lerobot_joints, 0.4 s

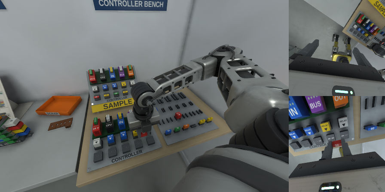R joints 95 56 -108 134 -98 78 96, 308 -189 81, 0 -1 -100, -31 -95 1, 28. L joints 158 29 -124 84 -36 105 -136, 364 174 472, 0 0 -100, 0 -100 0, 110. Torso joints 395. Base. Head -36 38. Camera 110 -50 475, 64 -46 -62, -58 -81 0
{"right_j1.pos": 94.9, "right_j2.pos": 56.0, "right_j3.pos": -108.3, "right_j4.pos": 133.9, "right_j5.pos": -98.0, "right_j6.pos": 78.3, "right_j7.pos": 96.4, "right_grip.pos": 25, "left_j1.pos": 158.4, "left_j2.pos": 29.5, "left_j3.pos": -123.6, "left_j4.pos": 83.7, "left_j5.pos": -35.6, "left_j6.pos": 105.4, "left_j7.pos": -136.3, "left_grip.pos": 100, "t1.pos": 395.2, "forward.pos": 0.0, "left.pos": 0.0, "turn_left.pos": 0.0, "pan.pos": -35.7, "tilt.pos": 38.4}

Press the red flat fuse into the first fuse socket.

{"right_j1.pos": 93.5, "right_j2.pos": 34.3, "right_j3.pos": -105.4, "right_j4.pos": 122.2, "right_j5.pos": -94.9, "right_j6.pos": 77.2, "right_j7.pos": 106.1, "right_grip.pos": 0, "left_j1.pos": 158.4, "left_j2.pos": 29.7, "left_j3.pos": -123.7, "left_j4.pos": 84.0, "left_j5.pos": -35.6, "left_j6.pos": 105.2, "left_j7.pos": -136.2, "left_grip.pos": 100, "t1.pos": 396.8, "forward.pos": -0.2, "left.pos": 0.0, "turn_left.pos": 0.0, "pan.pos": -35.7, "tilt.pos": 38.4}
